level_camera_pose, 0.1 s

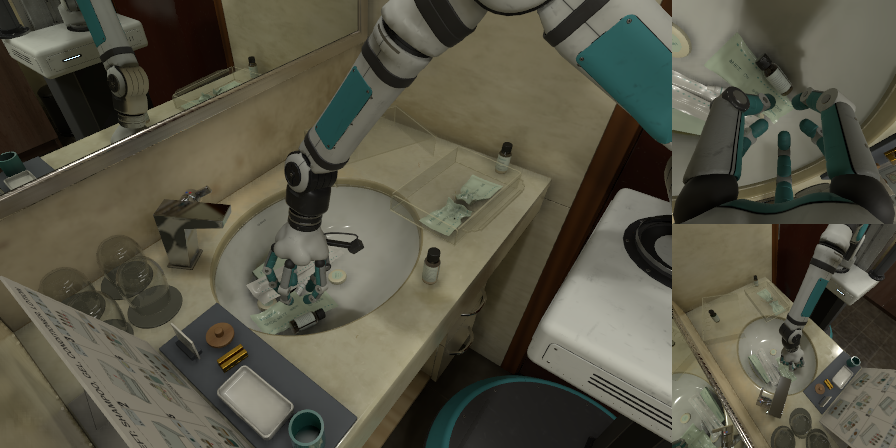R -100 649 521, -18 96 -21, -82 -26 -51, 43, tips 0 -30 147, 28 -9 146, 17 24 147, -17 23 146, -28 -9 146. Base. Camera 1416, -2 68 74, 100 4 0
R475662380482596479418474449043t500500500i500500500m500500500r500500500l500500500 B500500500

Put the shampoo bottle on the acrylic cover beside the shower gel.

R482664382479595475419469450061t500491500i509497500m506507500r494508500l492497500
